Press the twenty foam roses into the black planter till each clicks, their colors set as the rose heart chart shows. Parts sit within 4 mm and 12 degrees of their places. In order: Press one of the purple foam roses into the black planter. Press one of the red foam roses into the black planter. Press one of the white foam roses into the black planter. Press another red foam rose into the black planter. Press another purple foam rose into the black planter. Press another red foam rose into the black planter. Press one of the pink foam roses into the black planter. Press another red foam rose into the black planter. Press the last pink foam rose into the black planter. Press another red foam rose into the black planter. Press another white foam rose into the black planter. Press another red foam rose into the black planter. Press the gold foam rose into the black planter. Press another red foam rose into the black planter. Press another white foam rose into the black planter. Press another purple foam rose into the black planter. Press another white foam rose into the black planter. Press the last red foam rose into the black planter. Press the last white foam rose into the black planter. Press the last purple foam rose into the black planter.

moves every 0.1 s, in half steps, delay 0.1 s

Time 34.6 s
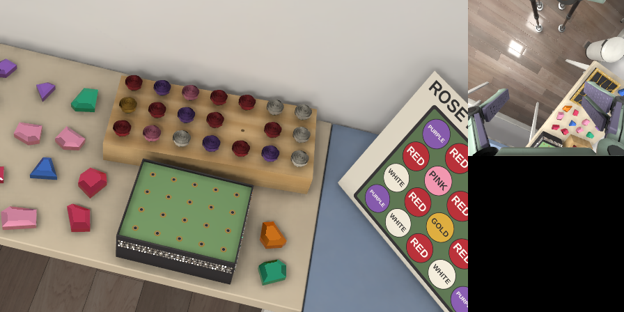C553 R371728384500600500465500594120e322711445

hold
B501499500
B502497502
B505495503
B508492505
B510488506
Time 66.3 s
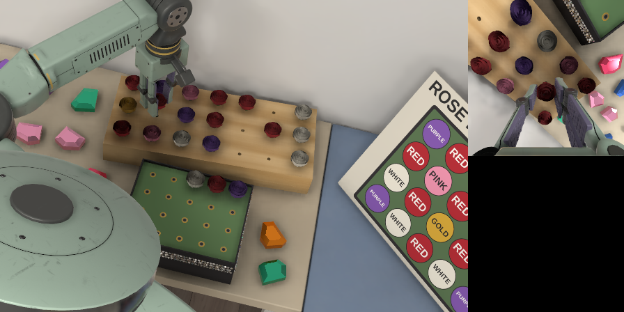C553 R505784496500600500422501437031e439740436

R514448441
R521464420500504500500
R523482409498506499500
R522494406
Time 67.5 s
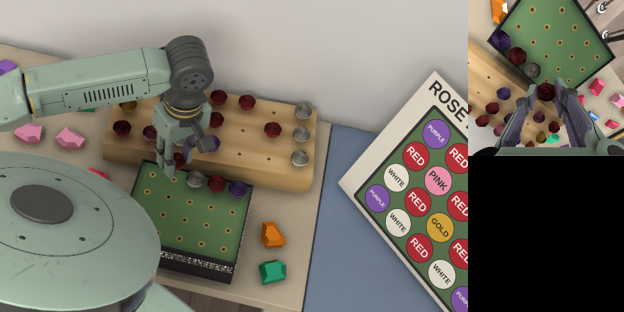C553 R515779456500600500417500444031e431732426

hold
R500500500
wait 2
R500504500
R500510500
R500520500
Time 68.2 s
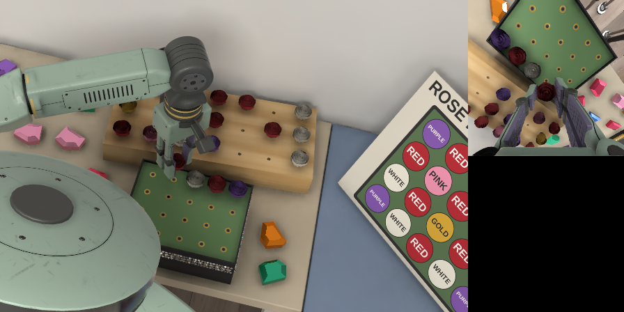C553 R515780456500600500417500444031e431733426

R500526500500502500500
R500530500
R500534500
R500530500
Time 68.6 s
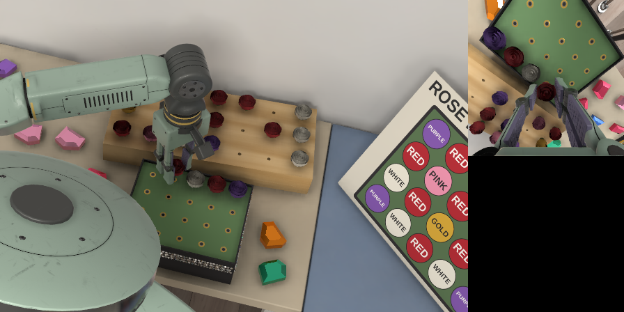C553 R515784456500600500417500444031e430735427

R500524500
R500514500
hold
hold
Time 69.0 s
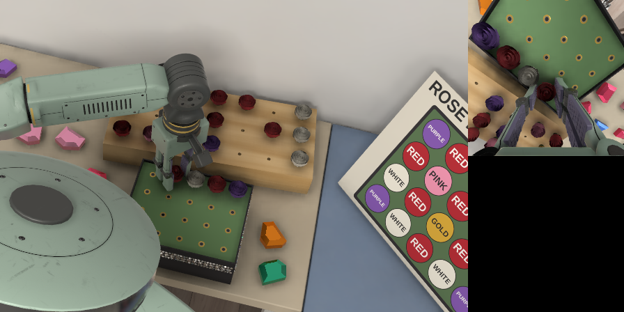C553 R515789456500600501417500444031e430737427

R499504502497500501515
R499502502497500501511
hold
R501500498500500500500
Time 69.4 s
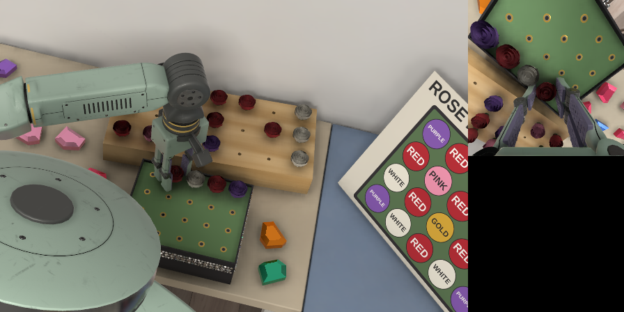C553 R515789456500600500417500444040e430737427

R501498498
R500494500
R500476500
R501456503
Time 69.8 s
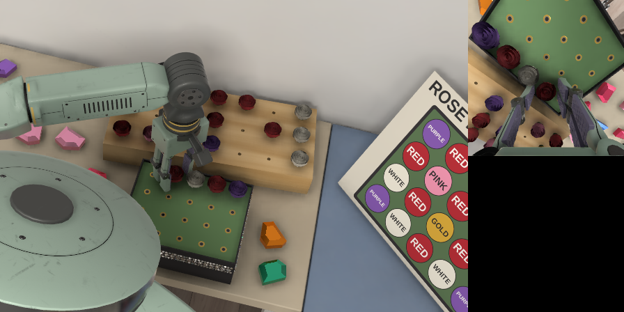C553 R515788456500600500417500444042e430737427

R502444517500498500500
R503446539500496500500
R507464567500496500500
R510482587500496500500
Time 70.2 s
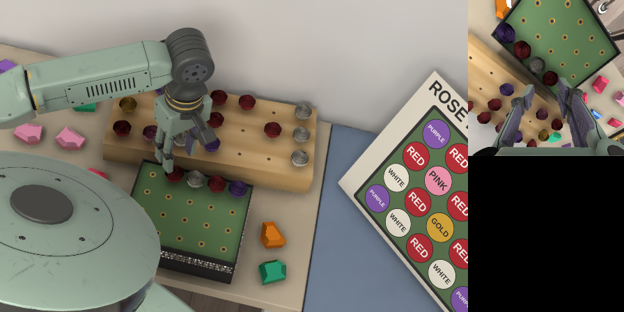C553 R516777461500600500418500443042e432733428

R511496597500496500500
R510500598502494501500
R511504601502494501500
R511510597502494501500
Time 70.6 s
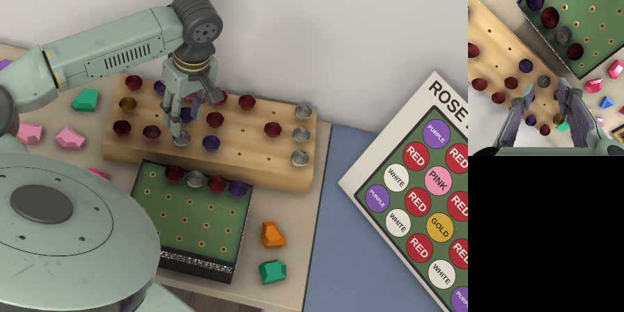C553 R518776479500600499420500440042e441733435

R509532577
R506550550503496499500
R501550526
R499534509
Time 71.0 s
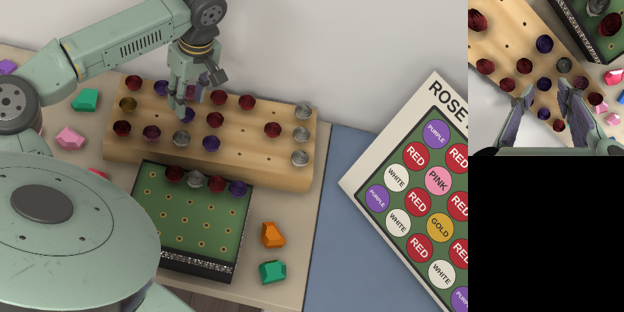C553 R519783495500600499422499438042e449737441

R500516500
hold
hold
R500500500
hold
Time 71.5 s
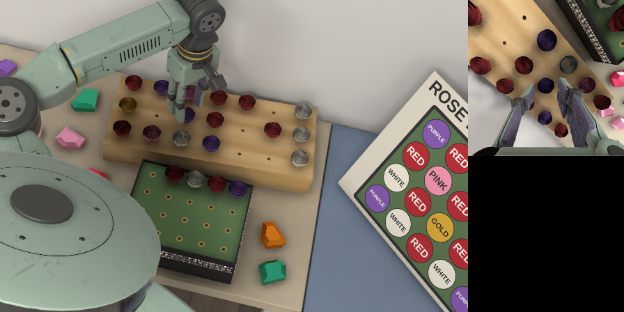C553 R519786495500600500422500437042e448739441

hold
R500516500
R500530500
R500536500
R500526500500498500481
R500516500
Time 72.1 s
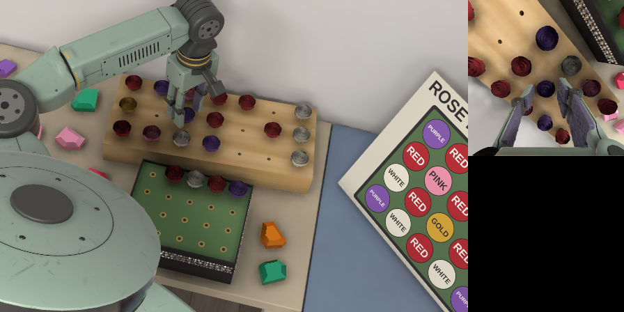C553 R519790495500600500422500437042e447741442

R500508500
hold
hold
hold
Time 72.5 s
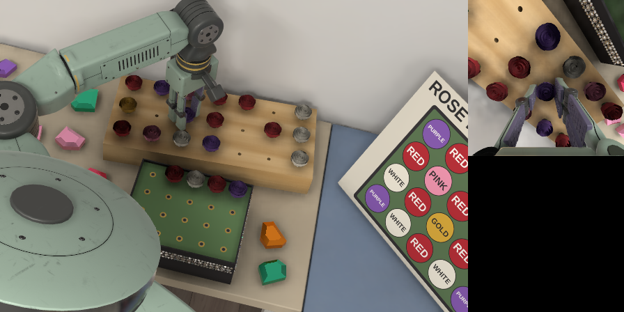C553 R519793495500600500423500437032e447742442

hold
R500496500
R500488500
R500464500
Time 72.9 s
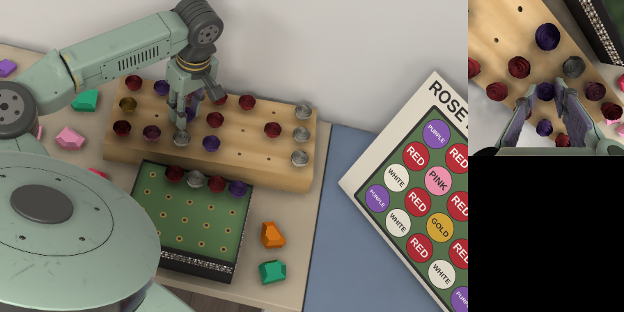C553 R519793495500600500423500437031e447742442

R499442497
R496430486500502500500
R489432471500504500500
R478448446499506502500
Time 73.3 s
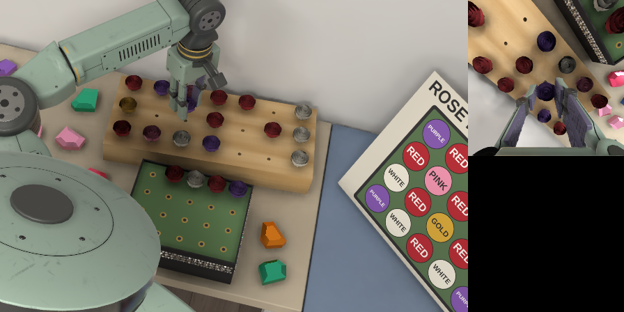C553 R519784495500600500422500437031e448737441

R471466427499504502500
R468482416500504500500e446482454
R465492413498504499500
R464498410497506501500
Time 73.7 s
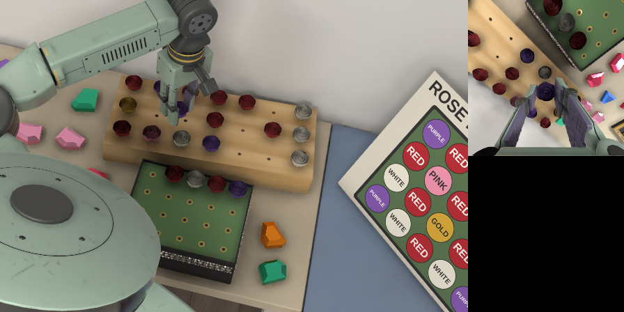C553 R514774481500600501420500440031e439732433

R467504414
R470514420497504501500
R475520435498504499500
R485526461
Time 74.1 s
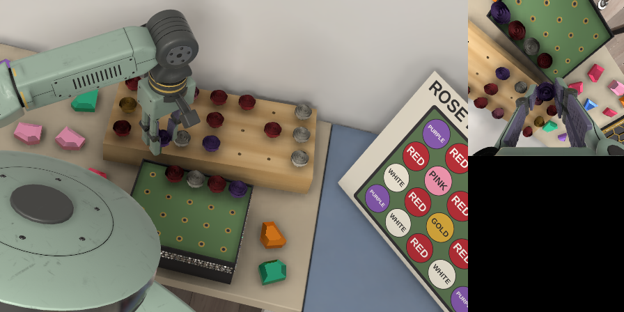C553 R508774465499600501419500442031e428733423

R495526485497502501500
R499516497
R500506500
hold
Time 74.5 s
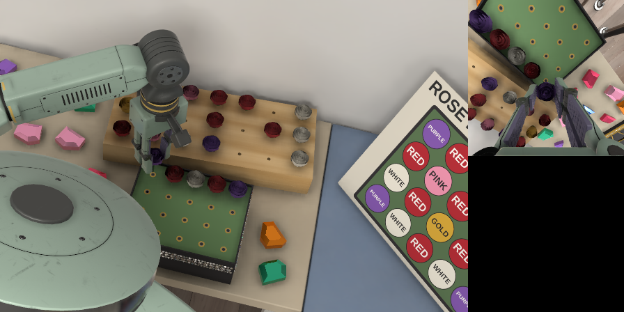C553 R505780458499600500417499444031e425735421

hold
hold
R502504501
R502510501
R500520500501500498500
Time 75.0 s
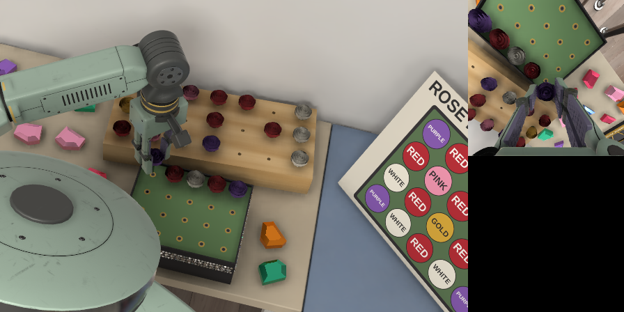C553 R505780458499600500417499444031e425735421

R500526500
R501530498
R500532500
R500530500
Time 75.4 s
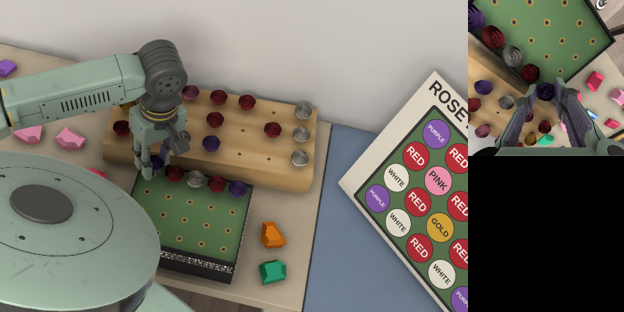C553 R505785458500600500417500444031e424738421

R500524500
R500514500
hold
hold
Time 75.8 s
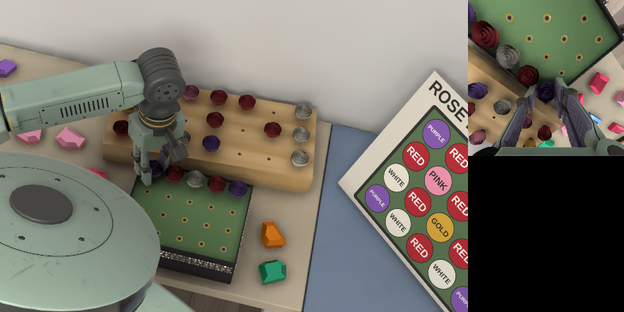C553 R505789458500600500417501444031e423740422

R500504500499500502514
R500504500499500502511
hold
R500500500
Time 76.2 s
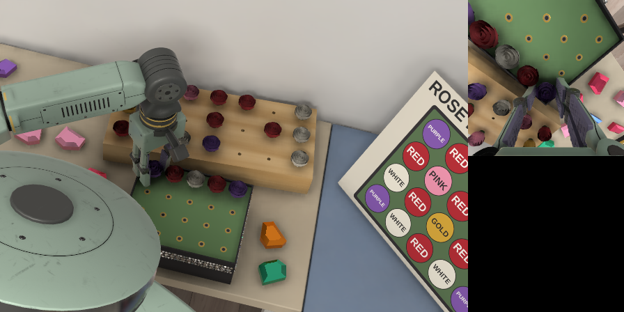C553 R505789458500600500417500444040e424740422

hold
R502494501
R502476501
R502454501
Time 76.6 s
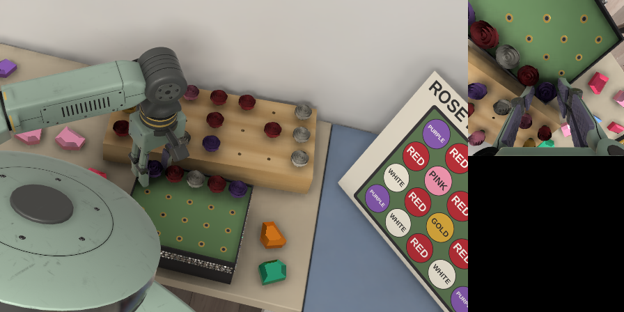C553 R505788458500600500417500444042e424740422

R506440510e514464499
R514436524500498500500
R529454549500496500500
R544472572500496500500
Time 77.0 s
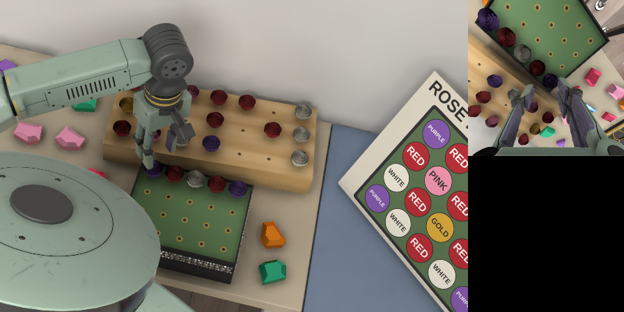C553 R507776462500600500418500443042e427733422

R554490587500496500500
R554498589
R553502591503496499500
R553502591503496499500
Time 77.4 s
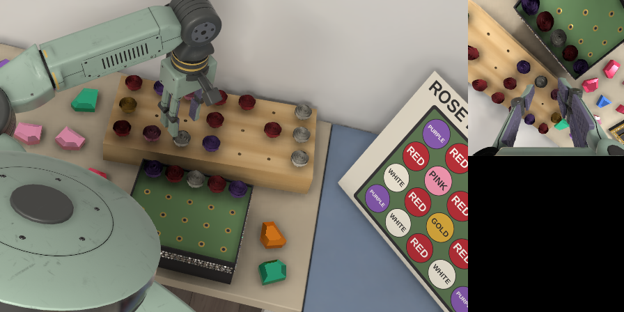C553 R518774479500600499419499441042e440731433

R553502591503496499500
R552504590502496501500
R553510591
R550520585503496499500
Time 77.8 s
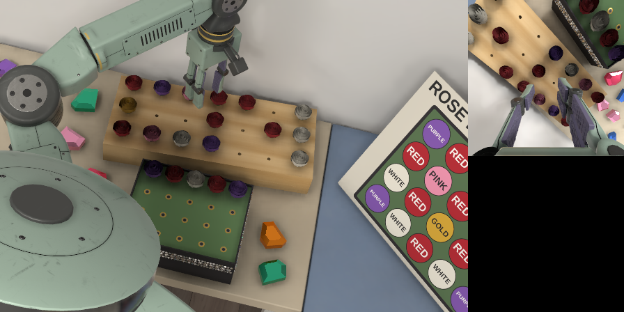C553 R527774495500600499421499439042e456732443

R537540561
R518556536
R509554517503498499500
R503540506
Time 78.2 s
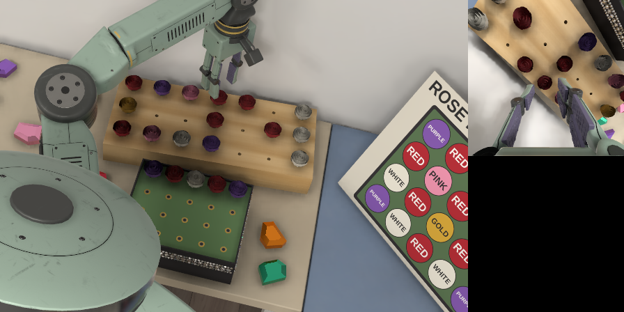C553 R535783509500600499422500438042e469737449

R500518500
hold
hold
hold
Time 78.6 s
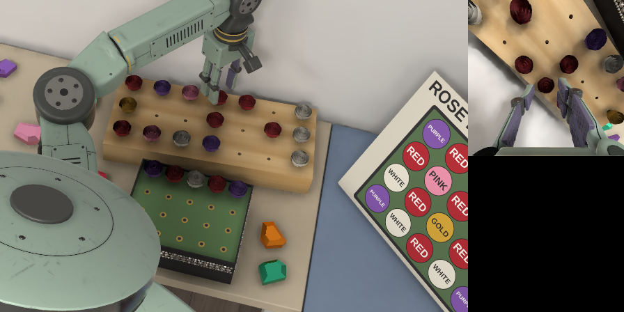C553 R535786509500600500422500437042e468739450

hold
R500516500
R500530500
R500534500
R500526500500500500481
R500516500
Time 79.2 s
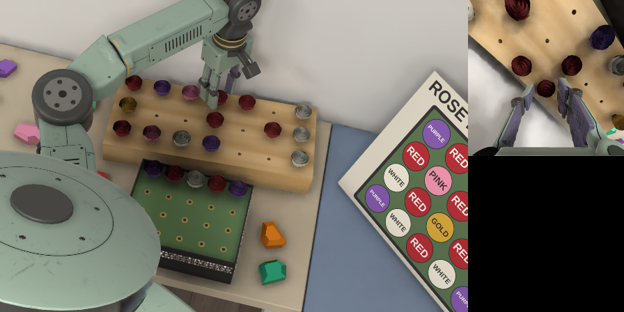C553 R535790509500600500422500437042e468742450

R500508500
hold
hold
hold
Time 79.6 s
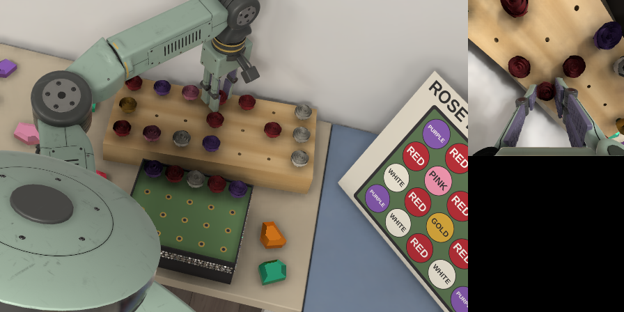C553 R535793509500600500422500437032e467743450

hold
R500498500
R500490500
R500464500
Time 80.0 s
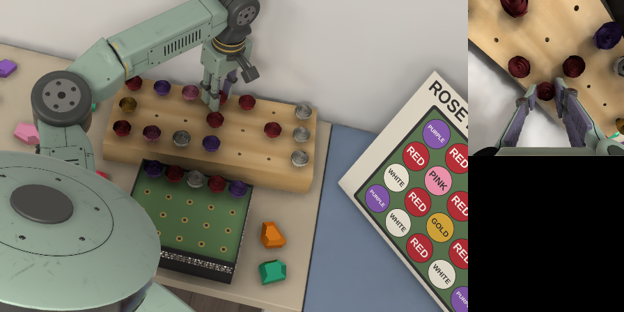C553 R535793509500600500422500437031e467743450

R501440498
R502424489
R503420474499502502500
R505430443
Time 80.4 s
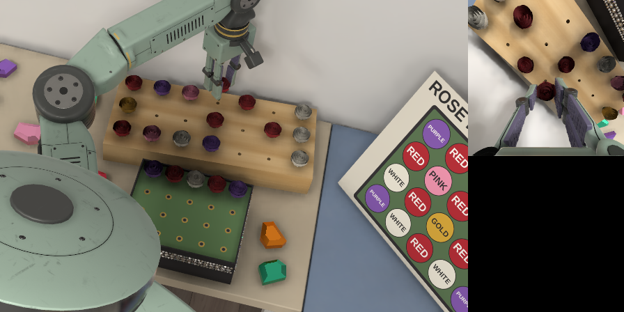C553 R536780507500600500422500437031e469738449

R509450413500504500500
R511474393500504500500
R512490384
R512500380497504501500
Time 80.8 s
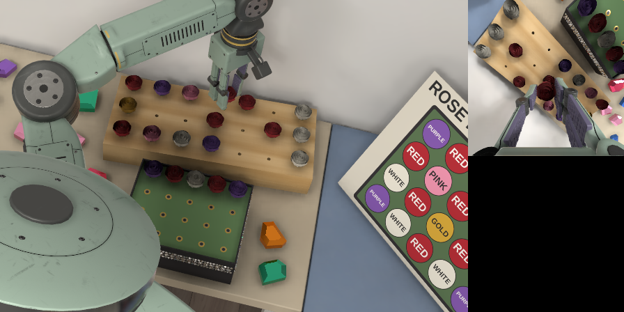C553 R537771492500600501421501439031e463731445

R513502383e466482478
R513502383496504500500
R513500383497504501500
R513502383498504499500
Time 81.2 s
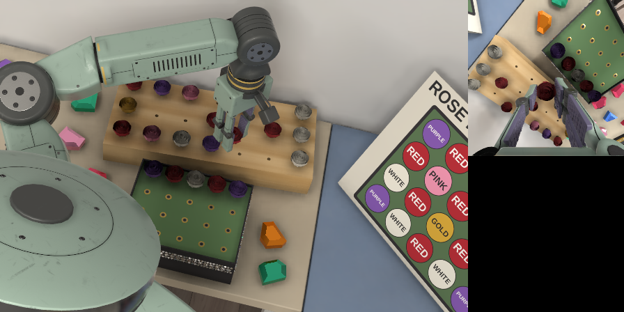C553 R540771465500600501419500441031e455727440

R514508385498504499500e494514503
R510524404e498532515
R507540432497502501500e501528514
R504540465
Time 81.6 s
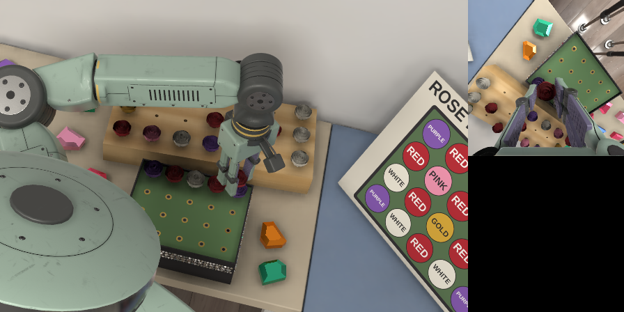C553 R542774444500600501418500443031e453728440

R502532485498502499500
R501518498
hold
R500500500
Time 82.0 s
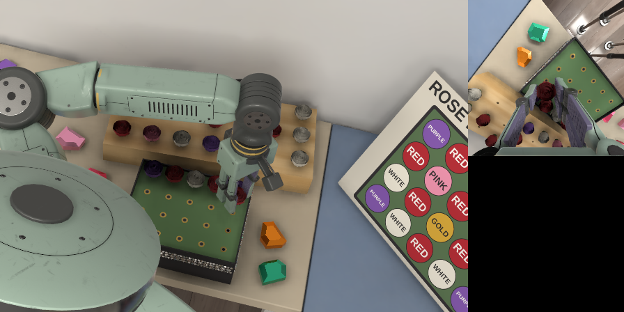C553 R543780441500600500417500444031e453731441

hold
hold
hold
R500504500
R499510502
